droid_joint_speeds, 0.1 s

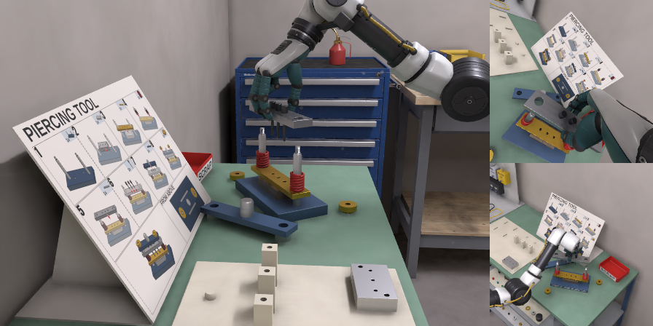R joints 70 46 58 38 -94 -21, 559 -605 1054, -1 0 -100, 100 -3 -1, 34, tips 15 22 124, 24 70 125, 6 71 126, -10 42 56, -22 42 51. Torso joints 284. Base. Camera 1011 234 1263, -39 -87 -31, -91 42 -2

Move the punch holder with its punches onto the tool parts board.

[-0.23, -0.35, 0.49, -0.37, -0.04, 0.65, 0.81, 0.000, 0.000, 0.000, 0.000, 0.000, 0.000, 0.000, 0.000, 0.000, 0.000, 0.000, 0.000, 0.000, 0.000, 0.000, 0.000, 0.000, 0.000, 0.00]
